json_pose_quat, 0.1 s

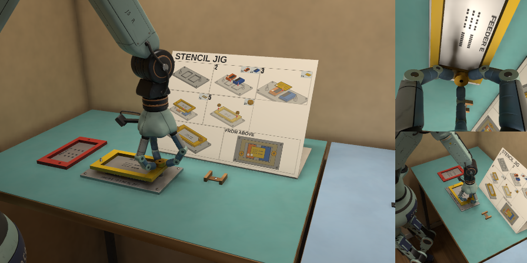R 387 122 37, 0 0 -100, 88 47 0, 31, tips 0 -23 132, 20 11 133, -20 11 133. Base. Camera 187 -675 457, 33 87 -38, 93 -36 -2
{"arm": {"position": [0.387, 0.122, 0.037], "rotation": [0.002, 0.517, 0.856, 0.002], "gripper": 0.031, "thumb": [0.000, -0.023, 0.132], "index": [0.020, 0.011, 0.133], "middle": [-0.020, 0.011, 0.133]}, "base": [0.000, 0.000, 0.000]}

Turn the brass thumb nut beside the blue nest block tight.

{"arm": {"rotation": [-0.002, 0.273, 0.962, -0.001], "gripper": 0.030, "index": [0.020, 0.011, 0.132]}}
